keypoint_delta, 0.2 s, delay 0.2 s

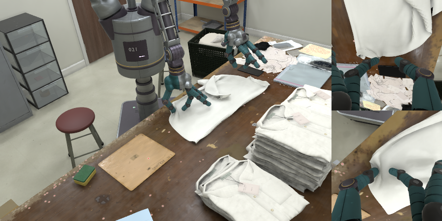R -23 1061 1442, 1 100 -2, 98 0 19, 34, tips 0 -43 232, 37 159 211, 0 19 234, -37 160 211. L 375 988 1751, 17 97 -20, -63 26 73, 53, tips 0 42 232, 37 -164 207, 0 -39 235, -37 -164 207. Camera 1851, -6 60 80, 99 10 0

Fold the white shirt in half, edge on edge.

R503503502508499501496499499t500500501i500504496m500494500r500504496 L500500500503499497497501503t500500500i500500500m500500500r500499499
